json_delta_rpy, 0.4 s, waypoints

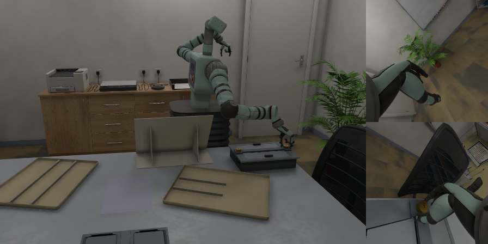R 377 -468 91, -1 -1 -100, 73 -69 0, 22, tips 12 15 104, 13 63 105, 6 37 62. L 261 462 489, 0 0 -100, -100 1 0, 34, tips 12 -7 105, 12 -72 105, 5 -37 62. Base. Camera -380 -1950 742, 12 94 -31, 99 -12 0

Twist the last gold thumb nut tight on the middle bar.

{"right": {"position": {"x": -0.6, "y": 0.0, "z": 0.2}, "rotation": {"roll": 0.3, "pitch": -0.2, "yaw": 36.9}, "thumb": {"thumb_x": 0.1, "thumb_y": 0.0, "thumb_z": 0.0}, "middle": {"middle_x": 0.0, "middle_y": 0.1, "middle_z": -0.4}}, "left": {"position": {"x": 0.3, "y": 0.2, "z": -0.1}, "thumb": {"thumb_x": -0.1, "thumb_y": 0.6, "thumb_z": 0.0}, "index": {"index_x": 0.0, "index_y": -0.7, "index_z": 0.0}, "middle": {"middle_x": 0.0, "middle_y": 0.0, "middle_z": -0.5}}, "base": {"forward": -0.1, "left": 0.0, "turn_left": 0.0}}
